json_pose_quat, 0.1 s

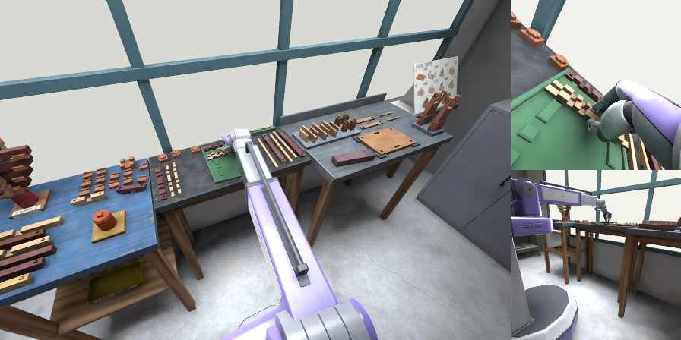R 826 -73 853, 23 -2 -97, 97 2 23, 7, tips 15 37 122, 24 59 122, 7 59 122, -8 28 64, -17 31 56. Base. Camera 32 137 1487, 67 -30 -68, -41 -91 0
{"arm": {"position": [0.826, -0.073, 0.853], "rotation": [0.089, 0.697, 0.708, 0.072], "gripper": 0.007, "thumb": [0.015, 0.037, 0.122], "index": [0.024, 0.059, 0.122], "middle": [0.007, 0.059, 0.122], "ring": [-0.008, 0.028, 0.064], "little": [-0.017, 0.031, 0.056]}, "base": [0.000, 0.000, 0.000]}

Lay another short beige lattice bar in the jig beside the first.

{"arm": {"position": [0.826, -0.069, 0.850], "rotation": [0.081, 0.698, 0.707, 0.080], "gripper": 0.000, "thumb": [0.016, 0.047, 0.118], "index": [0.023, 0.053, 0.121], "middle": [0.006, 0.053, 0.120], "ring": [-0.008, 0.029, 0.064], "little": [-0.017, 0.031, 0.058]}}
